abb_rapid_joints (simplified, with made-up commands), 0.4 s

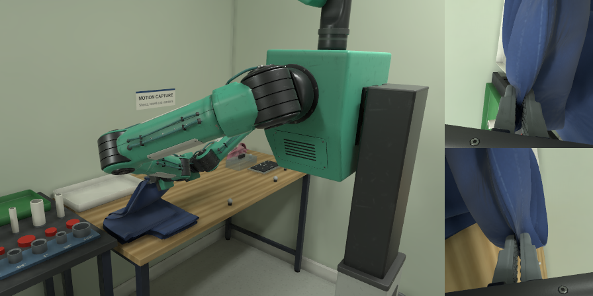R joints 75 19 -118 87 1 -64 27, 716 -57 200, 89 3 -46, 46 -1 89, 5. L joints 65 25 -104 89 -5 -64 15, 718 82 205, 90 -1 -44, -44 -1 -90, 8. Torso joints 852. Base. Camera -305 867 702, 61 -74 -27, -77 -64 3
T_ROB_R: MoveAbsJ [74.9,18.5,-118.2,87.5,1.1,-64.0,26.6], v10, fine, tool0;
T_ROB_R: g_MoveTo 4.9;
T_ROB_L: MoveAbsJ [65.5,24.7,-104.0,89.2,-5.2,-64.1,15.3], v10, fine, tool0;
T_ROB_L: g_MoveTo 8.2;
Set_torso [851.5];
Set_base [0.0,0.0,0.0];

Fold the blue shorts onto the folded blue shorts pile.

T_ROB_R: MoveAbsJ [69.4,17.7,-120.9,88.2,-7.7,-70.3,32.4], v150, fine, tool0;
T_ROB_R: g_MoveTo 0.0;
T_ROB_L: MoveAbsJ [59.7,24.5,-106.1,89.9,-15.5,-68.3,21.0], v150, fine, tool0;
T_ROB_L: g_MoveTo 5.4;
